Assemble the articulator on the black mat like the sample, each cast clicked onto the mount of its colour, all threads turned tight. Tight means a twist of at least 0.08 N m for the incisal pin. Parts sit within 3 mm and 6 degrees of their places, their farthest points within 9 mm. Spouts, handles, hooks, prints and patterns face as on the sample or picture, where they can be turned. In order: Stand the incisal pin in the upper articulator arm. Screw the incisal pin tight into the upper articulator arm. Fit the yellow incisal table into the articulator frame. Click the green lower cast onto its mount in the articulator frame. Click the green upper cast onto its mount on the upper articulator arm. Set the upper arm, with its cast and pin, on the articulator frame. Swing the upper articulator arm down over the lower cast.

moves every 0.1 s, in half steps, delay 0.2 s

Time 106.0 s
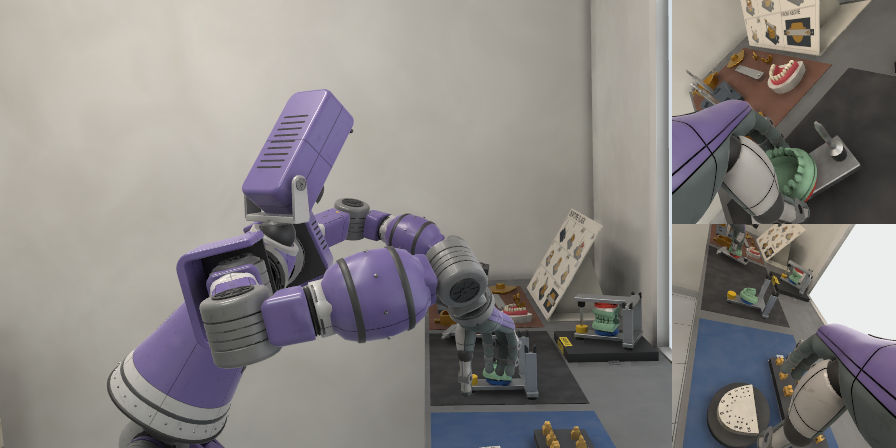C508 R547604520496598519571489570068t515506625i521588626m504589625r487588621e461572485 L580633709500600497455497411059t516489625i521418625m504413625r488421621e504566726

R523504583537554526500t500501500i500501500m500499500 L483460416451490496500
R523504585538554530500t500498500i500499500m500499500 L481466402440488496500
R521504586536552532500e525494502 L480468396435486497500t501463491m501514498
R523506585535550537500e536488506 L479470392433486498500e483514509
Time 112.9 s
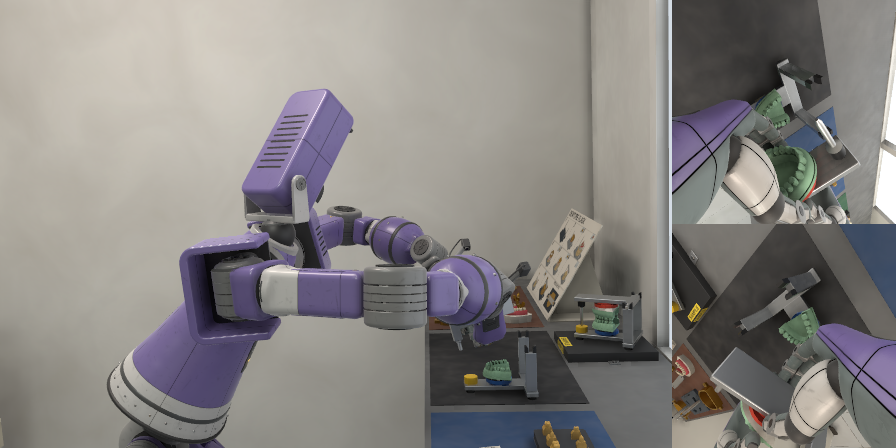C508 R566607619489501599526597502037t517521624i521574625m504573625r488573621e515571516 L566606628513497401474403500065t516491625i521413626m504409626r487419621e501571728

L496502525t499511500i500490500m500491500r501481498
R498498500500500498500t501540485i500475493 L494502536t499504500i500497500m500497500r500490499
R500498500497500492500 L490502548i500502500m500502500r500498500
R502496502493500485500 L482502558m500504500r500503501
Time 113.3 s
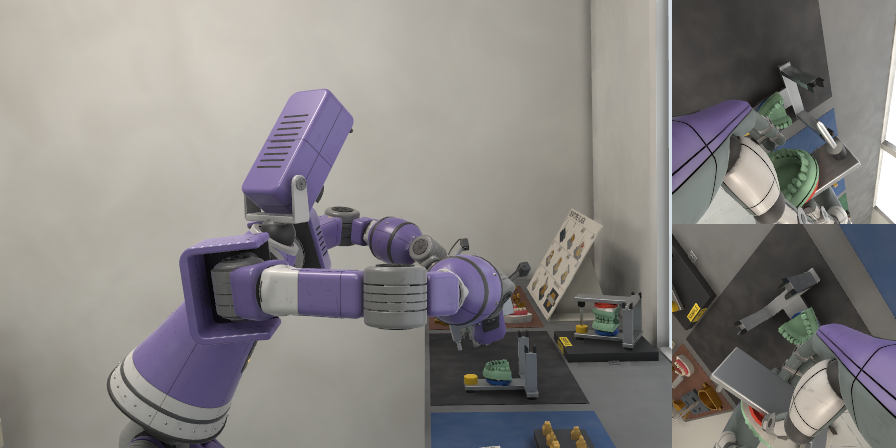C508 R566607619489501599526597501037t517521624i520574625m504573625r488573621e515571516 L566606632513497401474403500090t515504625i521401626m504398626r488401621e497572730

R504494501487498472500 L468502562m500504500r500503501
R504494501481496459500 L456502564
R506494501477492447500 L448502562
R507492503473488440500e497432515 L447500554
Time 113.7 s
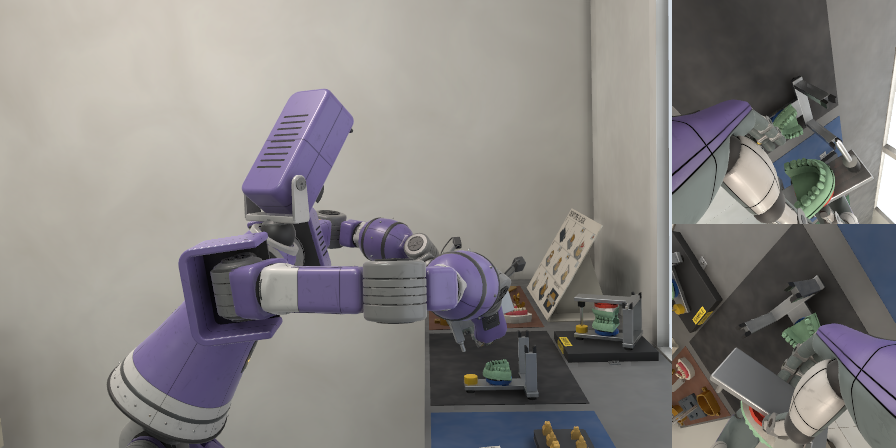C508 R567607620489512599543590494037t517521624i521574625m504573625r488573621e515566516 L560607645513497401474403500086t515503625i521403626m504403626r488402622e484575735

R509492503473484438500e498428523 L456500540
R507492505471480438500 L470500528
R509494503471478440500 L486500513
R509494503472474442500
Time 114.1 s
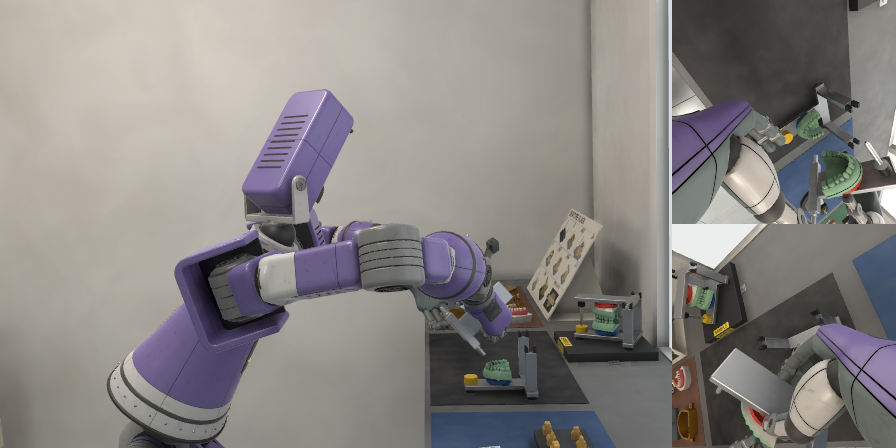C508 R568606620489533594574566486037t516521624i521573625m504573625r488573621e514552520 L551607654513497401474403500086t515503625i521403626m504403626r488402622e471578737

R509494503470470442500
R507494505470468444500e501492506
R509494505470464446500
R509494505471460448500
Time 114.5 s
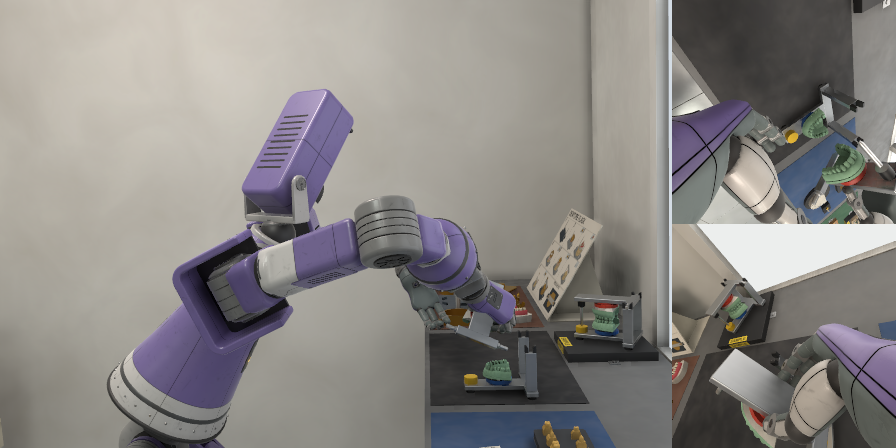C508 R570606620490556582596528493037t516521624i521573625m504573625r488573621e514548523 L550607655513497401474403500086t515503625i521403626m504403626r488402622e470578737

R509494505471458452500
R507494505470456457500
R507494505468452459500
R507494507469450461500t501540484m501487497r500495499
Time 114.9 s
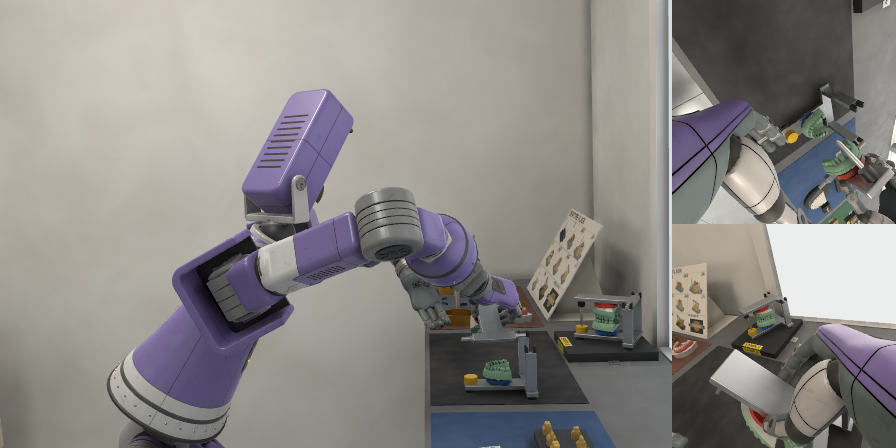C508 R572606621492577563597491523037t516520624i521573625m504573625r488573621e514542527 L550607655513497401474403500086t515503625i521403626m504403626r488402622e470578737

R509496506469450465500
R509500505468448469500e497454576
R509502505469444471500e502474567
R507506505467442475500e510492555 Le500494500
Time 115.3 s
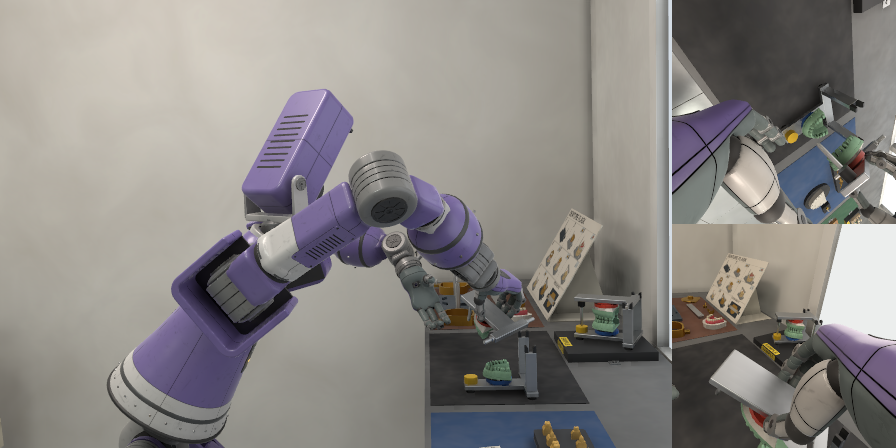C508 R574607621495589545581478554037t515520624i521573625m504573625r487573621e514530543 L550607655513497401474403500086t515503625i521403626m504403626r488402622e470578737

R507506507466442480500e515504548
R507508507467442484500e517514540
R507514505469444487500e523526537
R505518505472450491500e526532532
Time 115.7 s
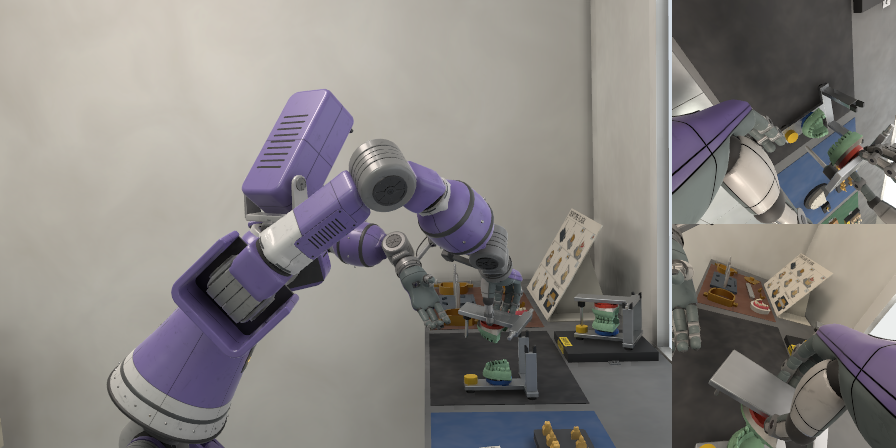C508 R575608621497598520548484586037t515520624i521573625m504573625r487573621e516530553 L550607655513497401474403500086t515503625i521403626m504403626r488402622e470578737

R505524505479462494500e522534521
R505526503485474497500e520534513
R502524502492486499500e515528503
R500518500
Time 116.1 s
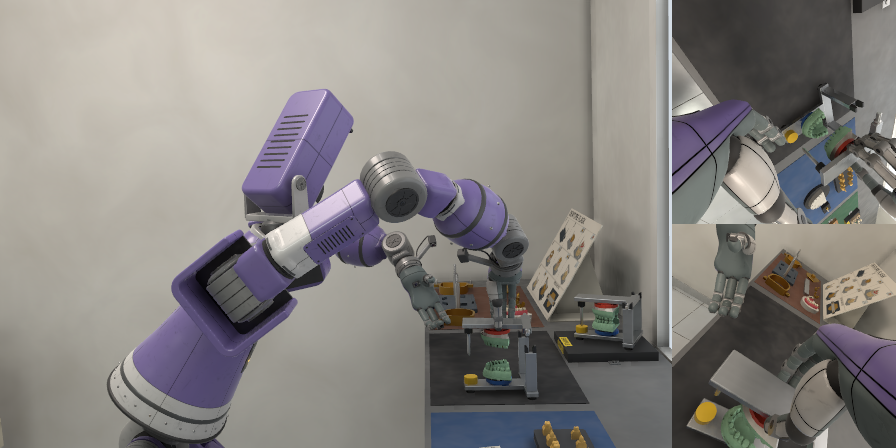C508 R577614622499600501515499599037t515520624i521573625m504573626r487573621e521537558 L550607655513497401474403500086t515503625i521403626m504403626r488402622e470578737

R498510500
Rt503541484
R500498500
hold
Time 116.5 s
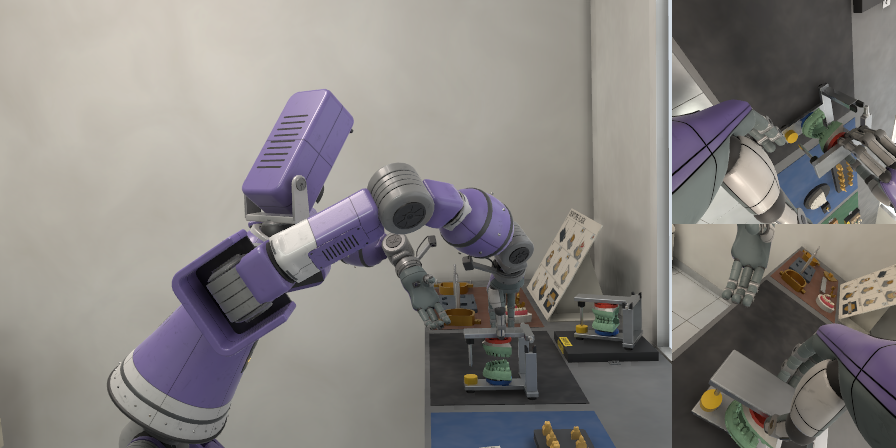C508 R577617622499600499513501599037t515520624i521573625m504573626r487573621e523539558 L550607655513497401474403500086t515503625i521403626m504403626r488402622e470578737

hold
hold
R500496500
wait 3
R498498502
R498500502t504541484
R498504502500498500500e505510495
R500508502e506516489
